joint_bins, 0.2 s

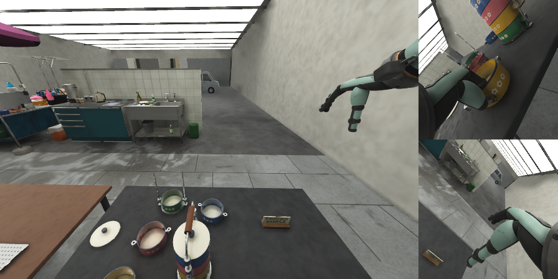R joints 91 78 -37 102 118 -113 77, 472 -271 598, 21 2 -98, 97 9 21, 81, tips 13 -10 103, 18 89 104, 3 90 105. L joints -31 81 -33 122 -50 -24 119, 220 360 32, 21 -7 -98, -93 29 -22, 0, tips 13 -32 103, 19 -39 104, 5 -40 104. Torso joints 353. Base. Camera 102 10 697, 90 10 -43, 10 -99 0

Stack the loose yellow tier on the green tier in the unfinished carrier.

128 128 128 128 128 128 128 255 128 128 128 128 128 128 128 128 128 109 131 147 135 99 126 156 0 128 128 128 128 128 128 128 128 128 128 128 128 128
